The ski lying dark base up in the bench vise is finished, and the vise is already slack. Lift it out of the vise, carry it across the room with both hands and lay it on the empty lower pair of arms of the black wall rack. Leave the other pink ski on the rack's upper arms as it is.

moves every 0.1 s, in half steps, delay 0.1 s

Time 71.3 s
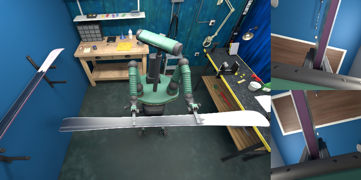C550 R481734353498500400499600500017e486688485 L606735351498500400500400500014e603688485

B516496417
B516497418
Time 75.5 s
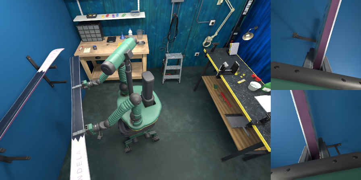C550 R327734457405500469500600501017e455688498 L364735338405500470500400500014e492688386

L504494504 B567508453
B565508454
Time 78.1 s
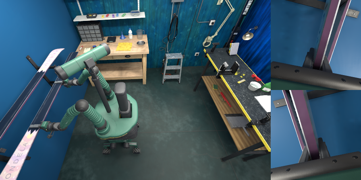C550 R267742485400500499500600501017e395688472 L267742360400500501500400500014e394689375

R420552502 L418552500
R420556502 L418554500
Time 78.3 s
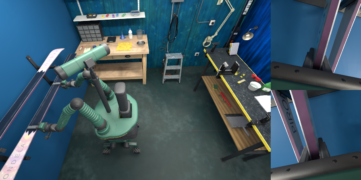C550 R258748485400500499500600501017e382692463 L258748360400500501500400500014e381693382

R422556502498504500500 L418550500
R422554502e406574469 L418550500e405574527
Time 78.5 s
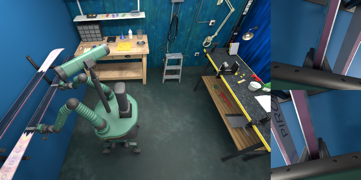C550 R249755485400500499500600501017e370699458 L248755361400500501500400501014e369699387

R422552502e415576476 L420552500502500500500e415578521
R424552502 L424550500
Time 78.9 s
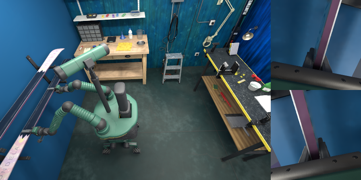C550 R231768485400500500500600500017e352714453 L229768361400500502500400500014e351715391

R472544501 L470544500
R490538501 L488534499
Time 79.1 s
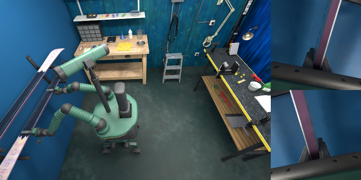C550 R225774486400500501500600501017e346721453 L224775361400500502500400500014e345722391

R500528502e480536495 L498526500
R504518502 L504518498
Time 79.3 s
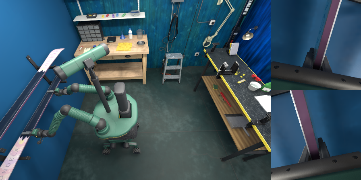C550 R224779486400500501500600500017e343726453 L222779361400500502500400500014e342726390

R504510500 L506510498
L504500498
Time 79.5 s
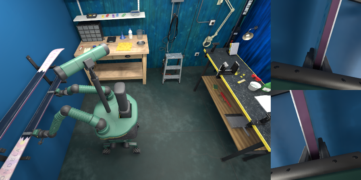C550 R224782485400500501500600500017e341729453 L222782361400500502500400500014e341728390

hold
hold
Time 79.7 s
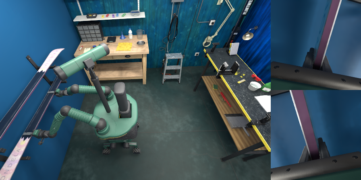C550 R224782485400500501500600501017e341729453 L222783361400500502500400500014e341729390

hold
R506496502498502500525 L506494500500500500528
hold
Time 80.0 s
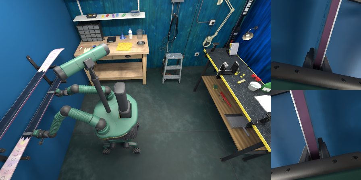C550 R224782485400500501500600501017e341729453 L222783361400500502500400500014e340729390

hold
R504500498500500500500 L502500500500500500500
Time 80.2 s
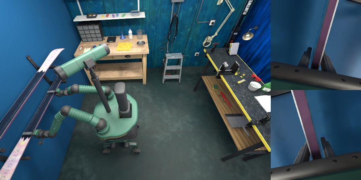C550 R224782486400500501500600500039e341729453 L223782361400500502500400500035e340729390

L500502500
R500500500
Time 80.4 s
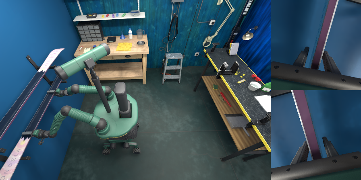C550 R224782486400500501500600500042e341729453 L222782361400499502501400500042e340729390

R508498500 L510496501
R520496501 L522496501
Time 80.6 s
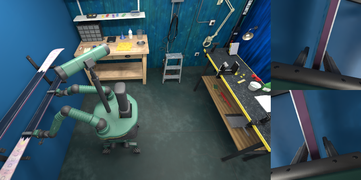C550 R224782486400500501500600500042e341729453 L223782361400500502500400500042e340730390

R542496500 L540496500e511486511
R566496499 L564496499e517476515
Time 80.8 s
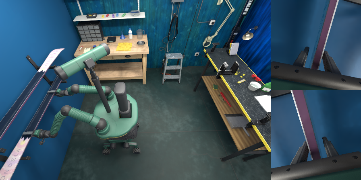C550 R227782486400500501500600500042e341729452 L225782361400500502500400500042e341728390

R586494497 L586494497e525466513
R602494499 L602496499e528464509
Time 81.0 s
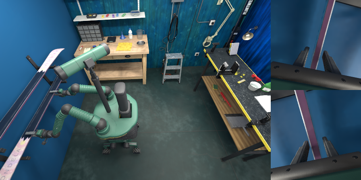C550 R235783485400500501500600500042e343726451 L233782361400500502500400500042e343726392

R608496498 L608496498e528464507
R608496498 L608496498e526466503
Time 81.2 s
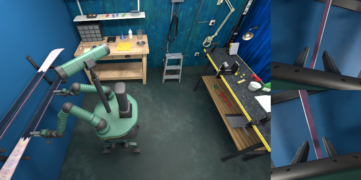C550 R246782485400500501500600500042e347721450 L244782360400500501500400500042e346721393

R602496499 L602498499e522472501
R594498497 L594498499e518478499
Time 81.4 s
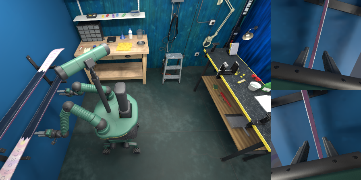C550 R257782485400500501500600500042e350718449 L255782360400500501500400500042e349717393

R576498500 L576496498e514484499
R550496499 L552496499
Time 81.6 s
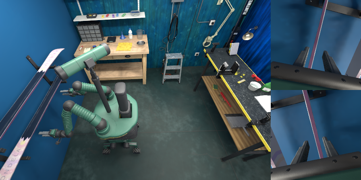C550 R267782485400500501500600500042e352715449 L265782360400500501500400500042e352715393

R528496499 L528498501
L510498501
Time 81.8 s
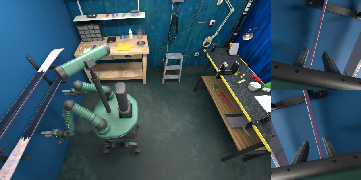C550 R271782485400500501500600500042e354714449 L270782360400500501500400500042e353713393

hold
hold
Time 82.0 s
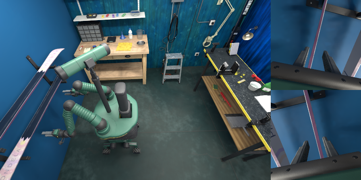C550 R272782485400500501500600500042e354713449 L270782360400500501500400500042e353713393

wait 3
L504494500
hold
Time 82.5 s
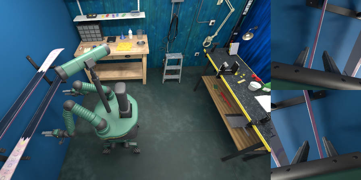C550 R272782485400500501500600500042e354714449 L270782360400500502500400500042e353713393

hold
hold
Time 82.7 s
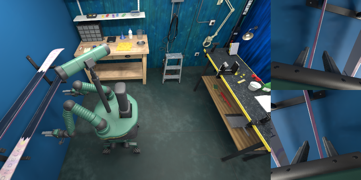C550 R272782485400500501500600500042e354714449 L270782360400500502500400500042e353713393

hold
hold
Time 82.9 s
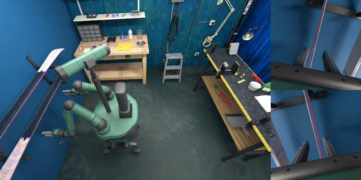C550 R272782485400500501500600500042e354714449 L270782360400500502500400500042e353713393

hold
hold
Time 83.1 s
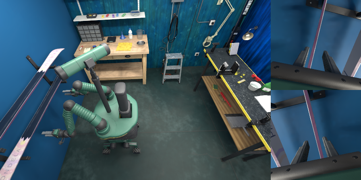C550 R272782485400500501500600500042e354714449 L270782360400500502500400500042e353713393

hold
hold
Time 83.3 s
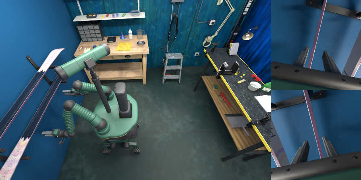C550 R272782485400500501500600500042e354714449 L270782360400500502500400500042e353713393

hold
hold
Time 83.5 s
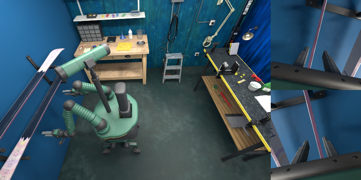C550 R272782485400500501500600500042e354714449 L270782360400500502500400500042e353713393

done
